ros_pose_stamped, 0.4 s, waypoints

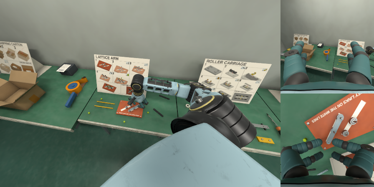R 402 -259 56, 0 0 -100, 96 26 0, 19, tips 19 -18 109, 19 18 109, -19 18 109, -19 -17 109. L 377 376 540, 84 -55 -7, -55 -84 -1, 112, tips 19 66 131, 19 -66 131, -19 -66 131, -19 66 131. Base. Head -38 51. Camera 112 -46 628, 49 -39 -78, -62 -78 0
right_pose: {position: {x: 0.4015, y: -0.2593, z: 0.0559}, orientation: {x: 0.607, y: 0.795, z: 0.001, w: 0.001}}
right_gripper: {position: 0.0192}
right_thumb: {thumb_x: 0.0186, thumb_y: -0.0176, thumb_z: 0.1089}
right_index: {index_x: 0.0186, index_y: 0.0178, index_z: 0.1087}
right_middle: {middle_x: -0.0186, middle_y: 0.0179, middle_z: 0.1088}
right_ring: {ring_x: -0.0186, ring_y: -0.0174, ring_z: 0.1091}
left_pose: {position: {x: 0.3766, y: 0.3756, z: 0.5399}, orientation: {x: 0.700, y: -0.213, z: 0.655, w: 0.191}}
left_gripper: {position: 0.1117}
left_thumb: {thumb_x: 0.0186, thumb_y: 0.0661, thumb_z: 0.1310}
left_index: {index_x: 0.0186, index_y: -0.0662, index_z: 0.1310}
left_middle: {middle_x: -0.0186, middle_y: -0.0662, middle_z: 0.1310}
left_ring: {ring_x: -0.0186, ring_y: 0.0662, ring_z: 0.1310}
base: {forward: 0.0000, left: 0.0000, turn_left: 0.000}
head: {pan: -0.670, tilt: 0.892}

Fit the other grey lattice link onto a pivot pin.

right_pose: {position: {x: 0.3914, y: -0.3208, z: 0.0626}, orientation: {x: 0.361, y: 0.932, z: 0.001, w: 0.001}}
right_gripper: {position: 0.0194}
right_thumb: {thumb_x: 0.0186, thumb_y: -0.0177, thumb_z: 0.1086}
right_index: {index_x: 0.0186, index_y: 0.0180, index_z: 0.1087}
right_middle: {middle_x: -0.0186, middle_y: 0.0180, middle_z: 0.1087}
right_ring: {ring_x: -0.0186, ring_y: -0.0176, ring_z: 0.1090}
left_pose: {position: {x: 0.3768, y: 0.3755, z: 0.5399}, orientation: {x: 0.700, y: -0.213, z: 0.655, w: 0.190}}
base: {forward: -0.0001, left: 0.0000, turn_left: 0.001}
